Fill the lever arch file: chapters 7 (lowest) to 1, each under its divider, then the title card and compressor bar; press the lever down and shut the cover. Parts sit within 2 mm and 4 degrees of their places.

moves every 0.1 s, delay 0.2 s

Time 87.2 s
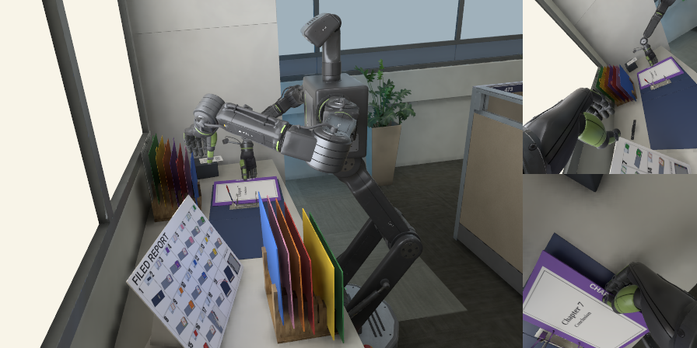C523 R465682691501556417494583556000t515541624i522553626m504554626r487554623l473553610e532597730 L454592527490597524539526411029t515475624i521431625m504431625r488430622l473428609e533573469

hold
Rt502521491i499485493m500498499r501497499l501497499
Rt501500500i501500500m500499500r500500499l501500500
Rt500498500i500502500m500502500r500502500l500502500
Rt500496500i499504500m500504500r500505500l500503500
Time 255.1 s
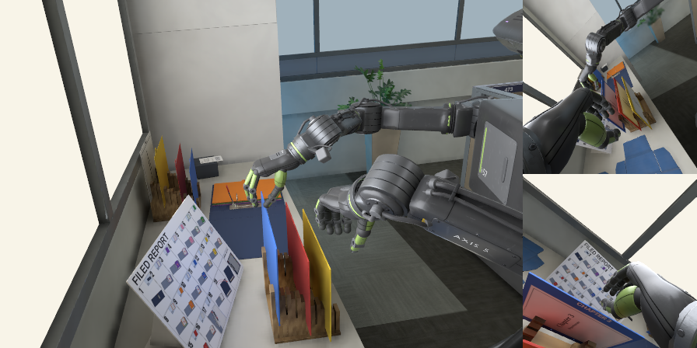C523 R492603471469595496406469489012t515533624i521560625m504561626r487561622l472563609e571580540 L533592407494597525523526406029t515475624i521431625m504431625r488430622l473428609e601574337

hold
hold
hold
R506509503
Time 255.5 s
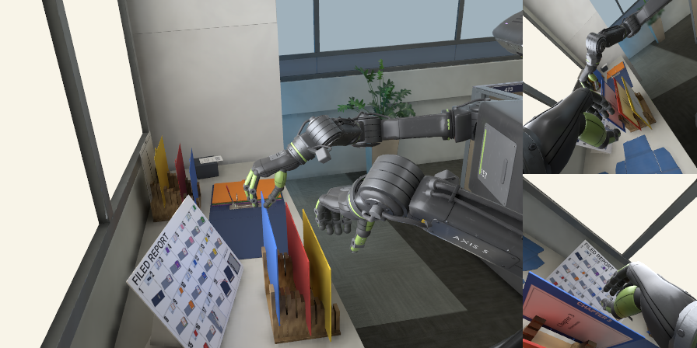C523 R492603471469595496406469489012t515533624i521560625m504561626r487561622l472563609e571586539 L533592407494597525523526406029t515475624i521431625m504431625r488430622l473428609e601574337

R509519504
R507520503
R503514502
R501512501
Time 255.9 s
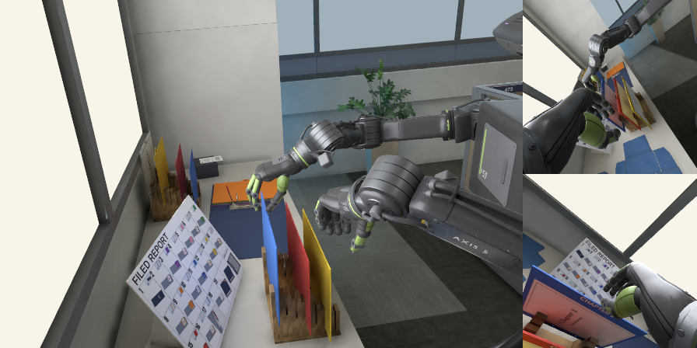C523 R494609472469595497406469489012t515533624i521560625m504561626r487561622l472563609e572590541 L533592407494597525523526406029t515475624i521431625m504431625r488430622l473428609e601574337

R501512501
R502511501
R502509501t500505500i500495500m500494499r500495500l500495500
R501506501
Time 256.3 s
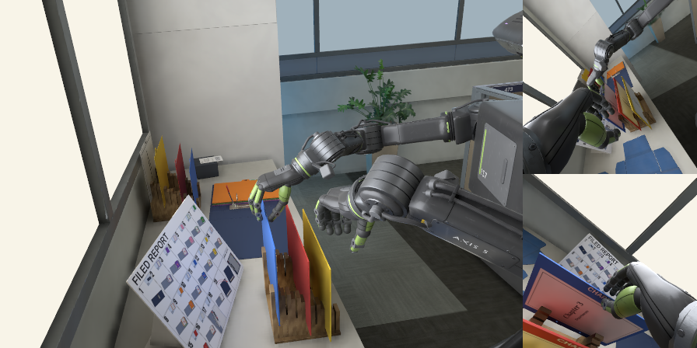C523 R494614472469595497406469489012t515533624i521560625m504561626r487561622l472563609e572593541 L533592407494597525523526406029t515475624i521431625m504431625r488430622l473428609e601574337

Ri500495500m500494500r500494500l500494500
Rt500505500i500494500m500495500r500494500l500494500
Rt500499500m500495500l500499500
Rt502514495i499493497m500497498r500495500l501498499
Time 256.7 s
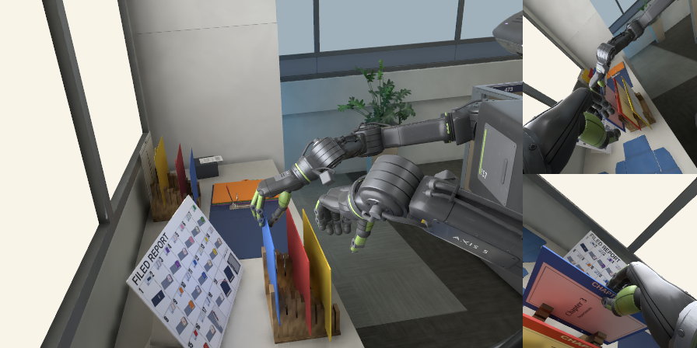C523 R494617472469595497406469489003t515537624i521555626m504555625r487555622l472558610e573594541 L533592407494597525523526406029t515475624i521431625m504431625r488430622l473428609e601574337

Rt504530486i498487493m501495496r501495498l501497499
Rt506541476i498482489m501492494r501493497
Rt506538478r501492496l500498499
Ri499481490m501491495l501497499
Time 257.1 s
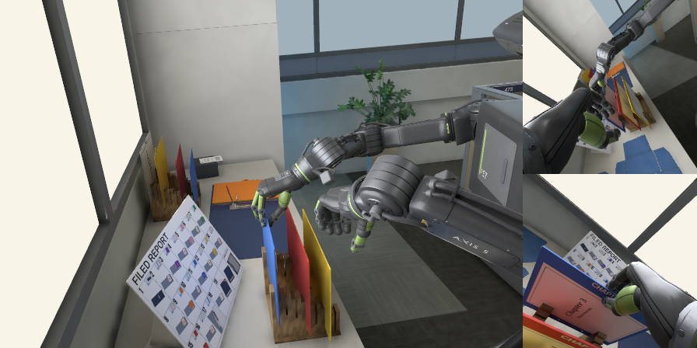C523 R494617472470595497405469489000t515539624i520552625m504552624r487552623l472556609e573594541 L533592407494597525523526406029t515475624i521431625m504431625r488430622l473428609e601574337

Rt506537479r502492496
Rr502491496
hold
hold
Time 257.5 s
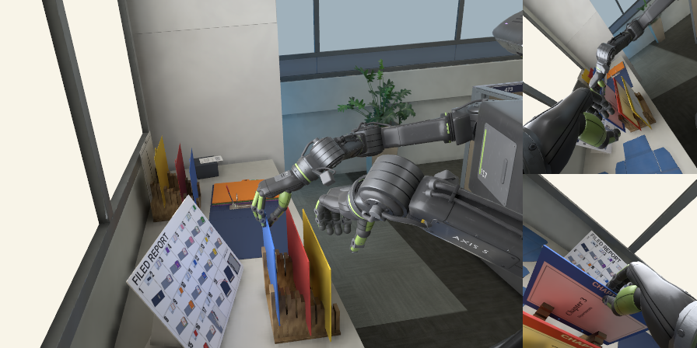C523 R494617472470595497405470488000t515540623i521552624m505552624r486552622l472556609e573594541 L533592407494597525523526406029t515475624i521431625m504431625r488430622l473428609e601574337

hold
R501495501
R501491501
R500482501500499498500
R499474501501498496500
R498463501501497493500
R497455502501497491500
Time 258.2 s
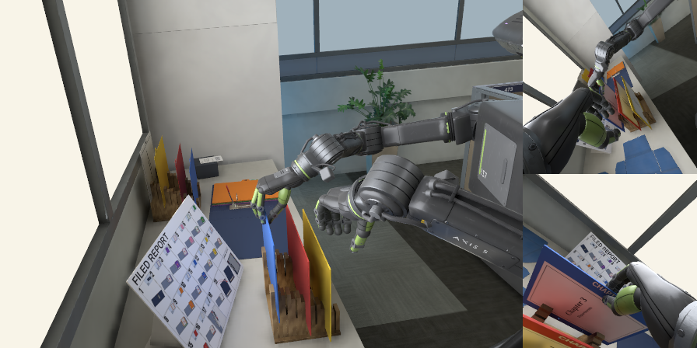C523 R494612472472596496405472486000t515540623i521552624m505552624r486552622l472556609e572590540 L533592407494597525523526406029t515475624i521431625m504431625r488430622l473428609e601574337

R498448506499497490500m499491496r503491496e494462488
R499446510497499491500
R501442515494501493500t503536479i498479489m500493496r501495498
R502441519491503494500m501494497r500497498
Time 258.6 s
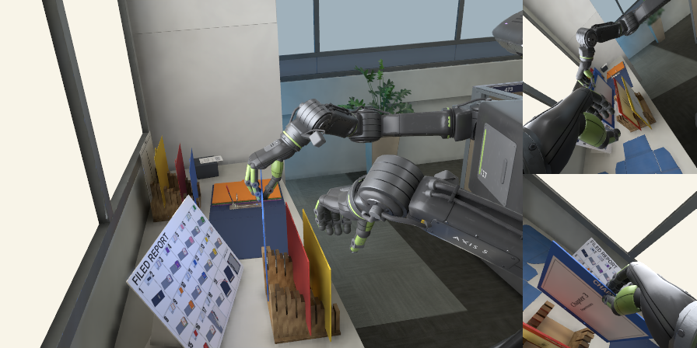C523 R493593473485599495403485482000t516540623i521553625m504551624r488547621l473553609e570575536 L533592407494597525523526406029t515475624i521431625m504431625r488430622l473428609e601574337

R504444523490505494500
R508452525490506495500
R514466530491507495500
R519482537493508493500e509494526
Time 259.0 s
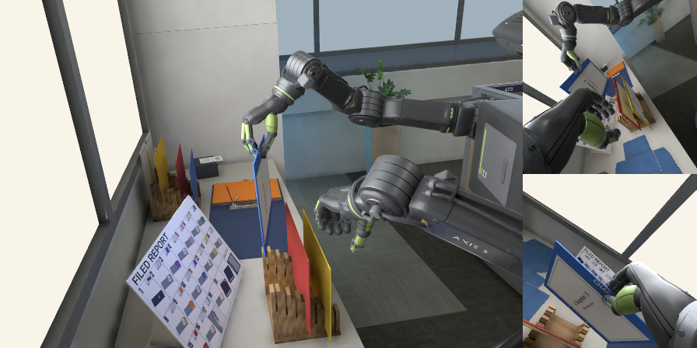C523 R495567482495598481401492490000t516540623i521553625m504551624r488548620l473553608e571564536 L533592407494597525523526406029t515475624i521431625m504431625r488430622l473428609e601574337

R525500543495509492500
R530513546497510492500
R533521548497510492500
R534523549498509491500
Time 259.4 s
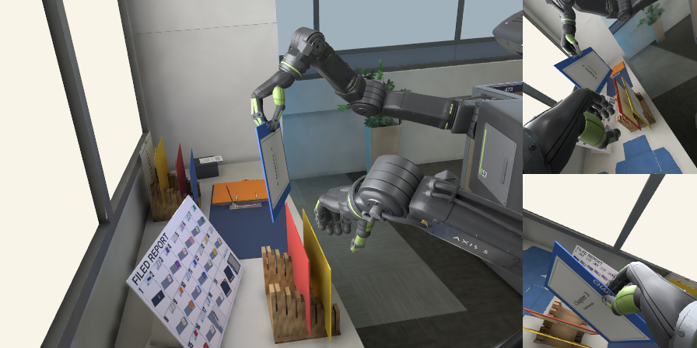C523 R506566499501596473400502503000t516540623i521553625m504551624r488548620l473553608e576566551 L533592408494597525523526406029t515475624i521431625m504431625r488430622l473428609e601574337

R534525549498509491500
R534524549498509491500t502536480
R534524549498510491500e530517537
R534524549497510490500e535516536
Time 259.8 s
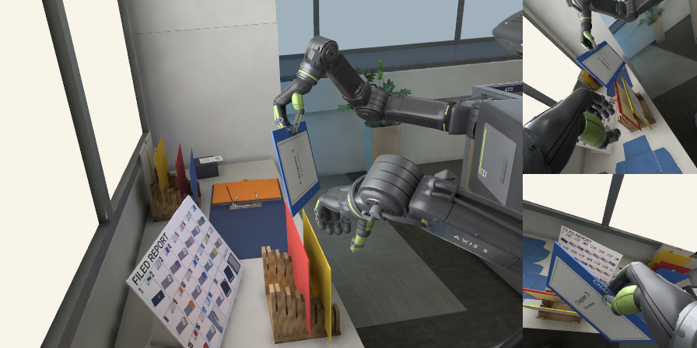C523 R519575516507595469402513516000t516540623i521553625m504551624r488548620l473553608e586575569 L533592408494597525523526406029t515475624i521431625m504431625r488430622l473428609e601574337

R534525549497509490500e535514532
R534524550498509491500e539514530
R534524550498510491500e542511528
R534523549498510491500
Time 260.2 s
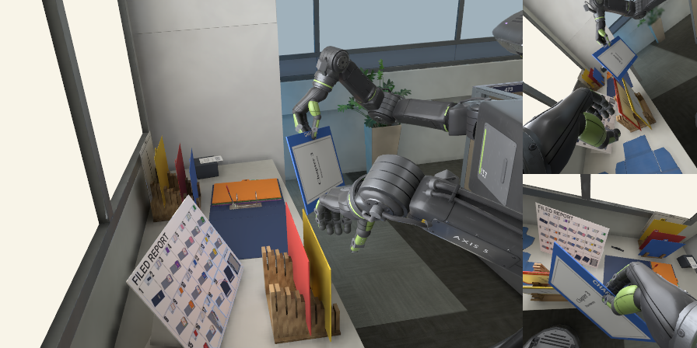C523 R533586537515592464408526529000t516540624i521553625m504551624r488548620l473553608e602582584 L534592408494597525523526406029t515475624i521431625m504431625r488430622l473428609e601574337

R534525548498509491500
R533522547498509492500
R530520542498508492500
R526517535498507493500
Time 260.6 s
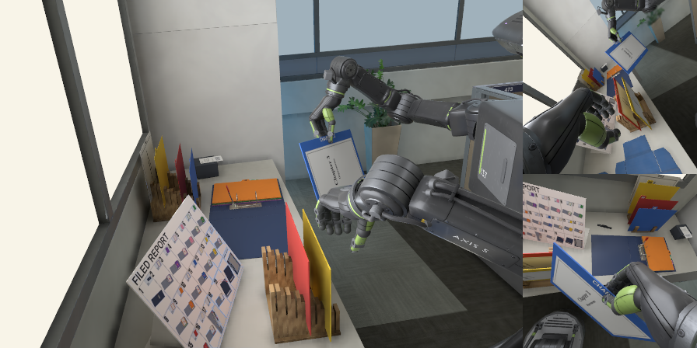C523 R548596558520588458417538540000t516540624i521553625m504551624r488548620l473553608e623584593 L534592408494597525523526406029t515475624i521431625m504431625r488430622l473428609e601574337

R518512525499505495500
R512507516500503497500t501536479i498478489r501498499
R506503507
hold
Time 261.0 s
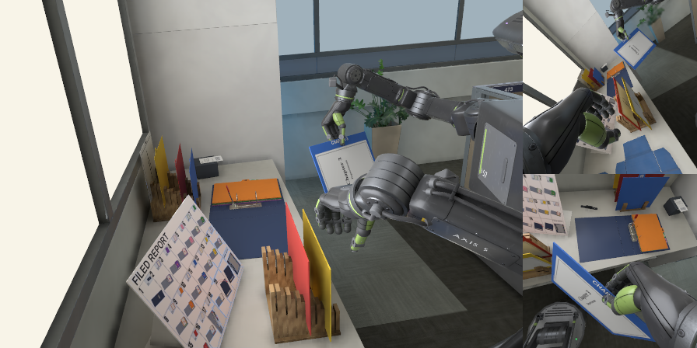C523 R558603571524585453425546547000t516540624i521553625m504551624r488548620l473553608e634583596 L534591408494597525523526406029t515475624i521431625m504431625r488430622l473428609e601574337

hold
R501498500
hold
hold
